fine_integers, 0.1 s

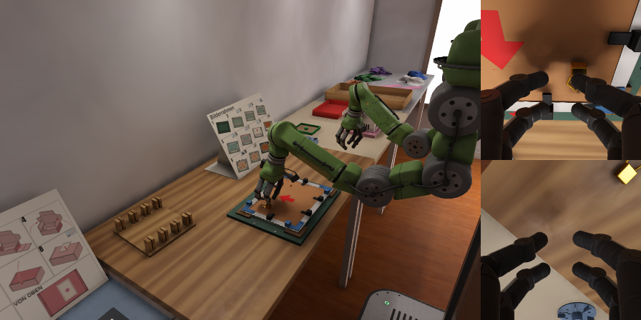R 460 -316 74, 12 -11 -99, 61 79 -1, 24, tips 18 -20 147, 18 20 147, -18 20 146, -18 -20 146. L 559 233 56, 21 1 -98, -1 100 1, 22, tips 18 17 145, 18 -20 146, -18 -20 146, -18 20 146. Base. Camera 73 1042 668, 53 -72 -44, -81 -58 -3
45999,-31558,7376,9590,28314,-975,2424,1820,-2028,14665,1842,1997,14692,-1842,1974,14648,-1842,-1970,14641,55918,23260,5596,-125,29249,175,2151,1817,1728,14462,1842,-2023,14623,-1842,-1961,14619,-1842,1969,14632,0,0,0

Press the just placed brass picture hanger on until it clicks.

46030,-31541,7364,9588,28315,-978,2411,1817,-2082,14676,1842,2064,14663,-1842,1945,14647,-1842,-1925,14651,55792,23491,3485,-121,29300,94,2428,1811,1999,14618,1842,-2034,14618,-1842,-1934,14628,-1842,1992,14634,-9,-4,-1
